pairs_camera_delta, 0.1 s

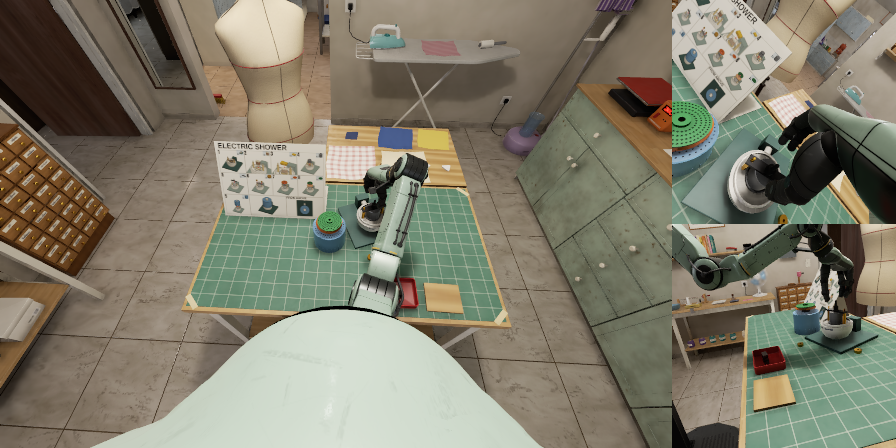R 138 -97 938, 0 58 82, -31 -77 55, 64, tips 19 14 149, 31 97 150, 8 98 150, -13 48 77. Camera 1750, 0 -58 -81

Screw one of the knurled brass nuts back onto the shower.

position x=+0 y=-6 z=-9 rotation rx=-0.5 ry=-0.4 rz=+0.3 grip=+1 thumb thumb_x=+0 thumb_y=+0 thumb_z=+0 index index_x=+0 index_y=+0 index_z=+0 middle middle_x=+0 middle_y=+1 middle_z=+0 ring ring_x=+0 ring_y=+0 ring_z=+1
